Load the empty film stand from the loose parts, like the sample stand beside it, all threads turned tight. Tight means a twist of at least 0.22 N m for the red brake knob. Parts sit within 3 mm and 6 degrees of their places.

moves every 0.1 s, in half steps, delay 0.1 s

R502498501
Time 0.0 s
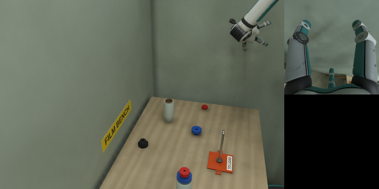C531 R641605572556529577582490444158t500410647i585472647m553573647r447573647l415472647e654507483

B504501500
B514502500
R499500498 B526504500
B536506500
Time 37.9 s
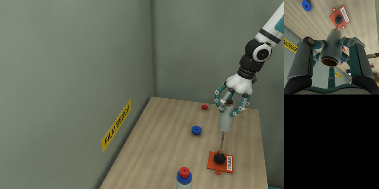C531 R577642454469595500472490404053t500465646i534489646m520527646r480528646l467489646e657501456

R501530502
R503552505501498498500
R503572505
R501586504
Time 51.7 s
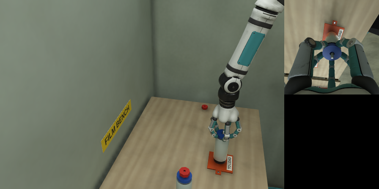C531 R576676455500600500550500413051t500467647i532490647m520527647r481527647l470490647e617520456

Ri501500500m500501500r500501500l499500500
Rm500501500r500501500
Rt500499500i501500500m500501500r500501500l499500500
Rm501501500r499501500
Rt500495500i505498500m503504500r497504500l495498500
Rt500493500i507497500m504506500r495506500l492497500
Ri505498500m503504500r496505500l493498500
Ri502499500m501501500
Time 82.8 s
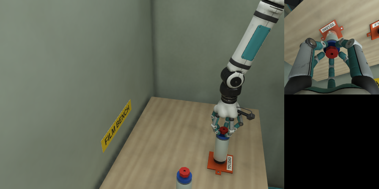C531 R577670455499600501400499501044t500470646i529491647m517524647r482524647l472491646e622516455

R502500501500392500500
R502500501500394500500
R502498501500394500500
R501498502500392500500
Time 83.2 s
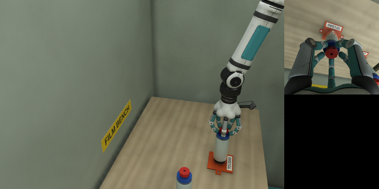C531 R577670455500600501429500430044t500470646i529491647m517524647r482524647l472491646e622516455

R501498502500392500500
R501498502500394500500
R502498501500394500500
R502498501502392501500
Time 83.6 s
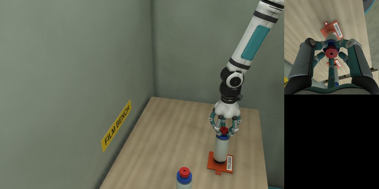C531 R577670455500600500500500400044t500470646i529491647m517524647r482524647l472491646e622516455

R502498501502392501500
R501500502501392498500
R503500503501394498500t500502500i498501500m498498500r501499500l502500500
R503498503500394500500t500505500i494502500m496495500r503496500l505501500
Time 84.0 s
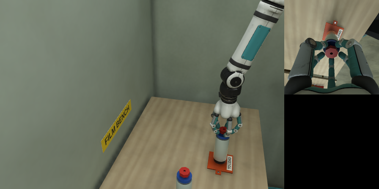C531 R577670455500600501571500430044t500470646i529491647m517524647r482524647l472491646e622517455

R502498501500400500500t500508500i491503500m495492500r505493500l508502500
R502498501500436500500t500510500i490503500m497495500r507491500l510503500
Rt500505500i497501500r503496500l499500500
Rt500502498i495501497m497495497r502497497l504502497
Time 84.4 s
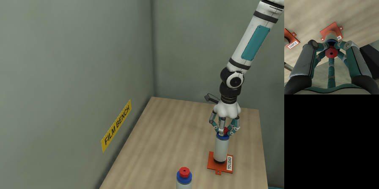C531 R577670455500600501598501480032t500476648i524493648m514520648r486519648l476492648e622516455

Rt500506496i488503494m493490494r506492494l510504494
Rt500511494i483505491m490486491r509488491l516506492
Ri483505491m490486491r510488492l516505492
R502498501500506500500
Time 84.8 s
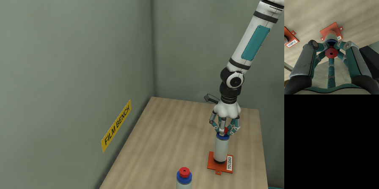C531 R577670455500600501598500480030t500476646i523493647m513518647r486518646l477492646e622516455

R502498501500544500500m490487492
R502498501500584500500
R502498501499604502500l516504493
R501498502499606502500
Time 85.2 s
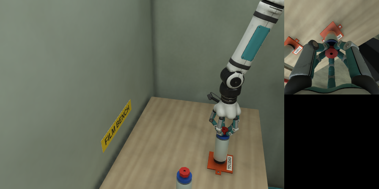C531 R577671455500600501582501443030t500476646i522493647m513518647r486518646l477493646e622516455

R501498502498608501500
R501498502498608499500
R501498502500608500500
R501498502500608500500t500511495i484504492l516503492
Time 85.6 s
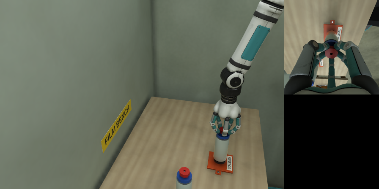C531 R577671455500600501517501401030t500477646i522493647m513518647r486518646l477493647e622517455

R503498503499608502500
R503498503499608502500
R503498503500606500500
R503498503500606500500
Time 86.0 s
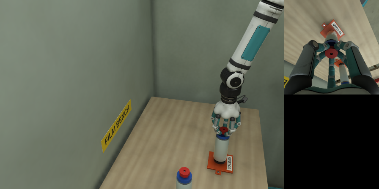C531 R576671455500600501441500419030t500477646i522493647m513518647r486519646l477493647e622517455

R503498503499608502500
R503498503499608502500l517502492
R503498503499608502500
R504498501500608500500
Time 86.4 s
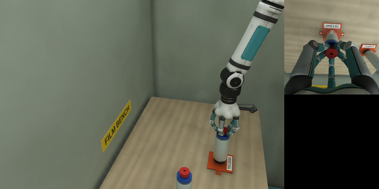C531 R576671455500600501401500485030t500477646i522493647m513518647r486519646l477493647e622517455

R504498501500608500500
R504498501499608502500
R504498501499608502500
R504498501499608502500
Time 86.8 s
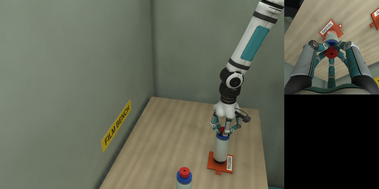C531 R576671455500600501420499560030t500477646i522494647m513518647r486519646l477492647e622517455

R504498501500606500500
R504498501500606500500
R504498501499608502500
R504498501499608502500
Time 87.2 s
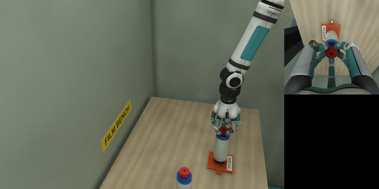C531 R576671455500600501486499599030t500477646i523494647m513518647r486519646l477492647e622517455

R504498501500608500500
R504498501500608500500
R504498501500608500500i483503491m489488492r509488493l517501492
R504498501499608502500
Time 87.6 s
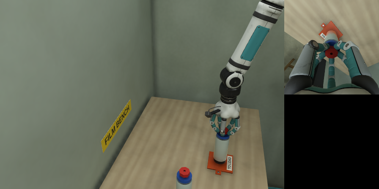C531 R577671455500600501561500579030t500477646i523493647m514518647r486519646l477492647e622517455

R502498501500606500500i484503492m489488493l516501493
R502498501500578500500t500505498i492502497m495494497r504495497l508501497
R502498501500536500500t500500499i500501500m501500500r500501500l500501500
Rt500499500i501500500l499500500
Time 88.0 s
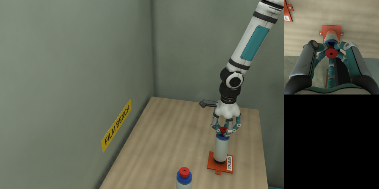C531 R577671455500600500596500526031t500476647i523493647m514519647r486519646l477492647e622517455

R502498501500498500500m500501500r500501500
R502500501500470500500t500499500i500500499l499499500
R502500501500428500500t500499500i501499500m500501500r499501500
R502498501500400500500t500495499i505497499m503504499r497504499l496498499
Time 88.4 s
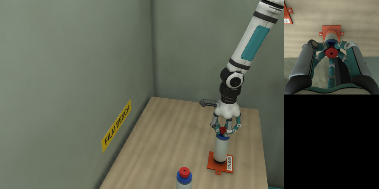C531 R577671455500600500592500540035t500474647i525494647m514520647r485520647l475492647e622517455

R502498501500394500500m504505499r496505499l497499499
R501498502500394500500t500496500m503503500r498504500
R501498502500392500500t500499500i501499500l499500500
R501498502500392500500r500500501
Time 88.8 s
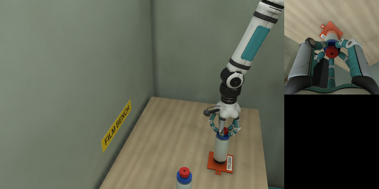C531 R577671455500600501537500593045t500469646i529491646m518524647r482524646l472490646e622517455

R502498501500392500500t500501500i499500500
R502500501501392498500
R501500502501394498500
R501498502500394500500
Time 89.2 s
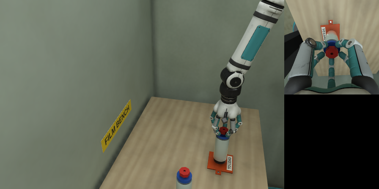C531 R577671455500600501459499591044t500470646i529491646m518524647r482524647l472491646e622517455

R501498502500392500500
R504498501500392500500
R502498501500392500500
R501498502500394500500
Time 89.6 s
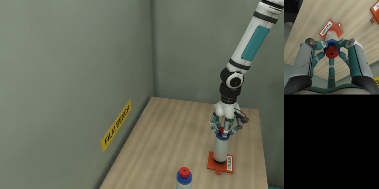C531 R577671455500600501406499535044t500470646i529491646m518524647r482524647l472491646e622517455

R501498502500394500500
R502500501501392498500
R502500501501392498500
R501498502500392500500
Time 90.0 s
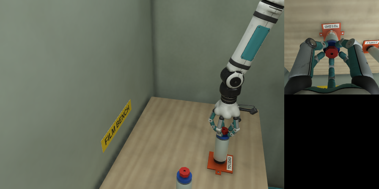C531 R577671455500600501409500458044t500470646i529491646m518524647r482524647l472491646e622517455

R501498502500394500500
R504498501500394500500
R502498501500392500500
R501498502500392500500
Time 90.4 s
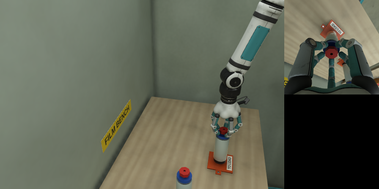C531 R577671455500600500466500406044t500470646i529491646m518524647r482524647l472491646e622517455

R501498502500392500500
R502498501500394500500
R502498501500394500500
R502500501500392500500
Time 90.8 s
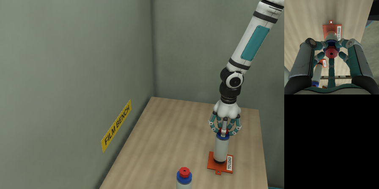C531 R577671455500600500543500410044t500470646i529491646m518524647r482524647l472491646e622517455

R501500502500392500500t500502501i498501501m497497500r502497500l501501501
R501498502500394500500t500505501i495502501m495494500r504495500l505502501
R503498503500406500500t500509500i492503500m494492499r506492500l508503500
R504498501500446500500t500506500m496495500r504495500l510503500
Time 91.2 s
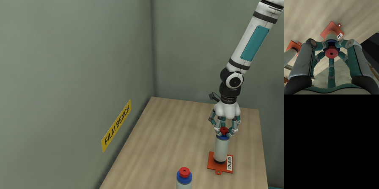C531 R577671455500600500594500467036t500473647i526492647m515521647r484521647l474492647e622517455

R502498501500482500500t500501499i496501499m499499499r501500499l506502499
Rt500505498i493502497m496494497r505495497l505502497
Rt500510495i487504493m493489493r508490493l510503493
Rt500511494i485504492m491487492r510487492l513504492
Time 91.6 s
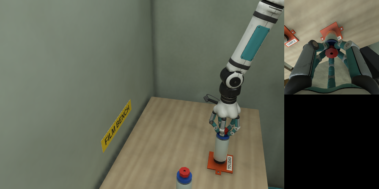C531 R577671455500600500598500482032t500476647i524493648m514519647r485520647l477493647e622517455

Rt500511495
R502498501500512500500t500513494i482506491m489485491r512486491l517505491
R502498501499552502500t500516492i479507488m487482488r514483488l520506489
R501498502499588502500
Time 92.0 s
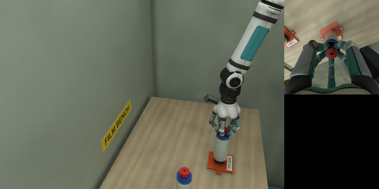C531 R577671455500600500597500474030t500476647i523492647m513518647r486519646l478493646e622517455

R501498502500602500500t500516492i478508488r514482488l521506489
R501496502500604500500t500517491i478508487m486481487r514481487l522506488
R504496501500606500500
R504498501499606502500
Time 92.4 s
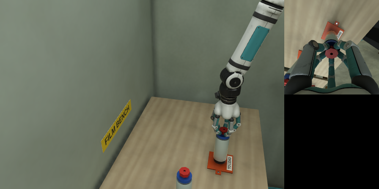C531 R577671455500600501553501415030t500477646i523492647m513518646r486519646l478494646e622517455

R503498503499606502500
R503496503500606500500
R503498503500604500500
R503498503500604500500i478509487l522505487
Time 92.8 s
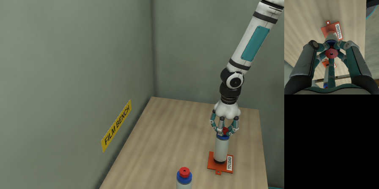C531 R576671455500600501478501402030t500477646i523492646m513518646r486518646l478494646e622517455

R504496501500606500500
R504498501500606500500
R503498503499606502500
R503496503499606502500
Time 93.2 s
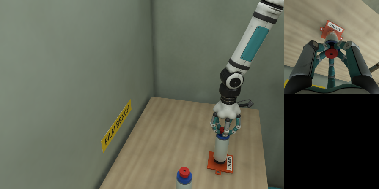C531 R576671455500600501416500446030t500477646i523493646m513518646r486518646l478493646e622517455

R504498501500604500500
R504498501500604500500
R504496501500606500500t500516492r515482487l522504488
R504498501499606502500
